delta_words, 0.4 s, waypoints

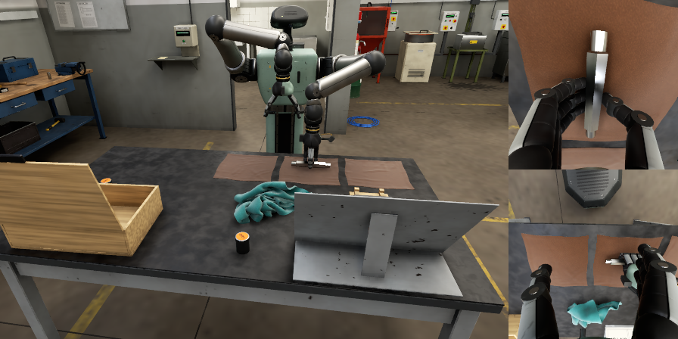R 115 452 1405, 0 100 0, 100 0 -6, 126, tips 0 -75 145, 23 74 147, 0 74 147, -23 74 147. L 232 646 1286, -1 100 -6, -18 -6 -98, 18, tips 0 19 144, 23 -17 147, 0 -16 146, -23 -16 146. Base. Camera 666, -1 46 89, 100 3 0

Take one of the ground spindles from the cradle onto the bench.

R right 0 tipaway 0 L left 1 near 1 tipaway 0 open 1t500501500i500499500m500499500r500499500
